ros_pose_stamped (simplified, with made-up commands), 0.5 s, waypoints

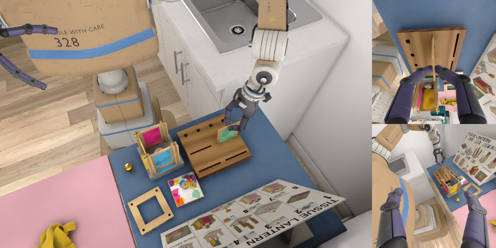R 273 -67 429, 8 82 -57, 94 -25 -23, 126, tips 0 -74 146, 0 74 147. L 391 380 125, 5 -33 -94, 98 19 -1, 0, tips 0 8 145, 0 -8 146. Base. Camera 800 174 872, -51 8 -85, 22 98 -4
right_pose: {position: {x: 0.2731, y: -0.0675, z: 0.4285}, orientation: {x: -0.732, y: -0.496, z: -0.296, w: 0.361}}
right_gripper: {position: 0.1261}
right_thumb: {thumb_x: 0.0000, thumb_y: -0.0744, thumb_z: 0.1461}
right_index: {index_x: 0.0000, index_y: 0.0736, index_z: 0.1467}
left_pose: {position: {x: 0.3914, y: 0.3796, z: 0.1252}, orientation: {x: 0.628, y: 0.759, z: -0.112, w: 0.128}}
left_gripper: {position: 0.0000}
left_thumb: {thumb_x: 0.0000, thumb_y: 0.0078, thumb_z: 0.1451}
left_index: {index_x: 0.0000, index_y: -0.0077, index_z: 0.1460}
base: {forward: 0.0000, left: 0.0000, turn_left: 0.000}

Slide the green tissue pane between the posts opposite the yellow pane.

right_pose: {position: {x: 0.2732, y: -0.0682, z: 0.4284}, orientation: {x: -0.732, y: -0.496, z: -0.296, w: 0.360}}
left_pose: {position: {x: 0.3914, y: 0.3796, z: 0.1852}, orientation: {x: 0.628, y: 0.759, z: -0.112, w: 0.128}}
left_thumb: {thumb_x: 0.0000, thumb_y: -0.0036, thumb_z: 0.1394}
left_index: {index_x: 0.0000, index_y: 0.0102, index_z: 0.1371}
base: {forward: 0.0002, left: 0.0002, turn_left: 0.000}
